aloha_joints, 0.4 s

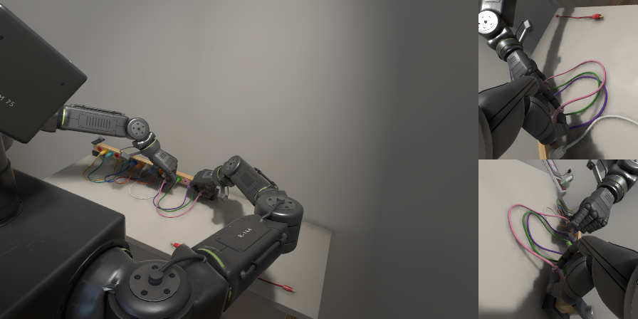R joints 82 23 -97 62 127 -42 -78, 633 -19 31, 27 15 -95, -3 99 15, 2, tips 15 28 90, 16 47 91, 5 37 54, -8 36 49, -18 34 44. L joints 91 34 -105 77 121 -44 -65, 605 94 51, 23 0 -97, -3 100 0, 2, tips 15 -28 91, 16 -47 91, 6 -38 55, -8 -35 49, -19 -35 44. Torso joints 638. Base. Camera -112 -333 647, 84 23 -50, 35 -92 16
[1.590, 0.592, -1.836, 1.336, 2.110, -0.764, -1.134, 0.03, 0.015, -0.028, 0.091, 0.016, -0.047, 0.091, 0.006, -0.038, 0.055, -0.008, -0.035, 0.049, -0.019, -0.035, 0.044, 1.433, 0.398, -1.697, 1.086, 2.225, -0.731, -1.354, 0.03, 0.015, 0.028, 0.090, 0.016, 0.047, 0.091, 0.005, 0.037, 0.054, -0.008, 0.036, 0.049, -0.018, 0.034, 0.044, 0.638, 0.000, 0.000, 0.000]

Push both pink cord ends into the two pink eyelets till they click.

[1.590, 0.592, -1.836, 1.336, 2.110, -0.765, -1.134, 0.00, 0.016, -0.032, 0.089, 0.017, -0.043, 0.089, 0.006, -0.038, 0.055, -0.008, -0.036, 0.048, -0.018, -0.035, 0.044, 1.423, 0.375, -1.677, 1.029, 2.236, -0.765, -1.389, 0.00, 0.016, 0.031, 0.089, 0.016, 0.044, 0.090, 0.005, 0.037, 0.054, -0.008, 0.036, 0.048, -0.018, 0.034, 0.044, 0.638, 0.000, 0.000, 0.000]
